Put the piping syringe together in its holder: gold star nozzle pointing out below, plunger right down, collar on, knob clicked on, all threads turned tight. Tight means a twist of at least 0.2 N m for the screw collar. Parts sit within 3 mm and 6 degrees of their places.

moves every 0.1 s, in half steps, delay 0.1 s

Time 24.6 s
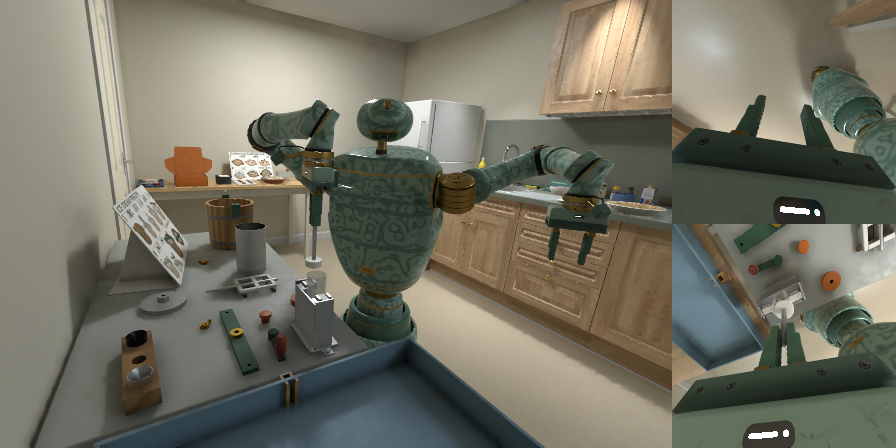C515 R493547420500600500470500595009e451501478 L646567430500600500409500541050e663509501

R508504498
R517508493
R517508493
R512506496
hold
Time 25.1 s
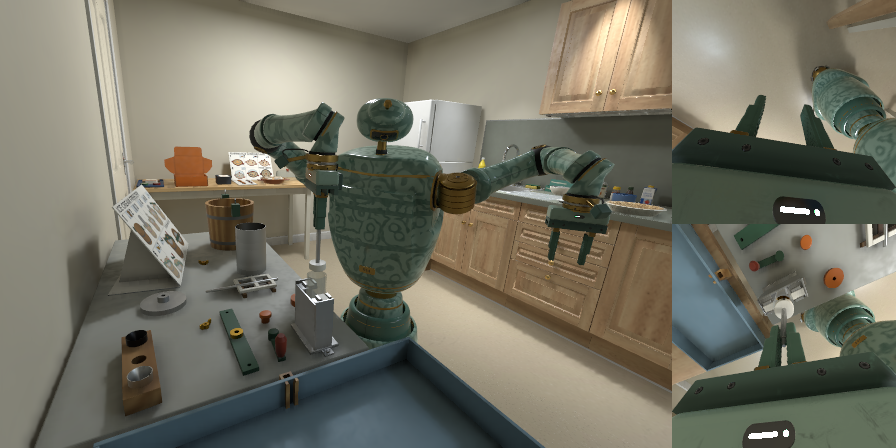C515 R496549419500600501470499595009e453502476 L646567430500600500409500541050e663509500

hold
hold
R502508499
R502518499
R503522501
R501524502
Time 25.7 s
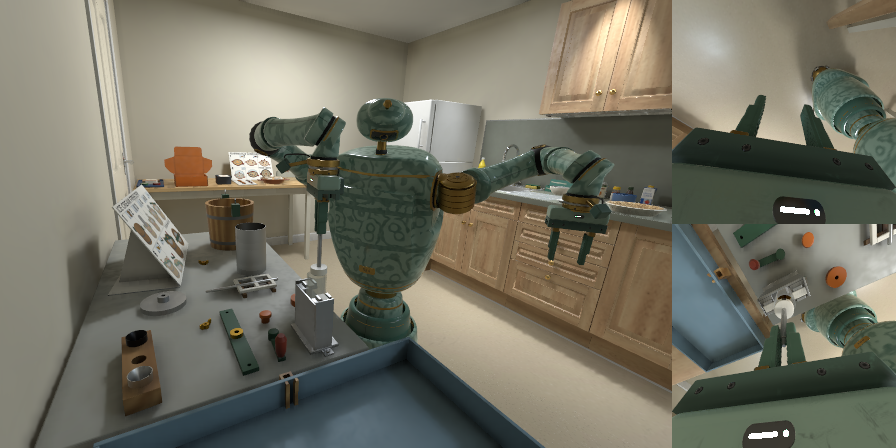C515 R496552418500600500470500596009e453503476 L646567430500600500409500541050e663509500

R501538502
R500566500
R500502496500500500504
hold
R500502500
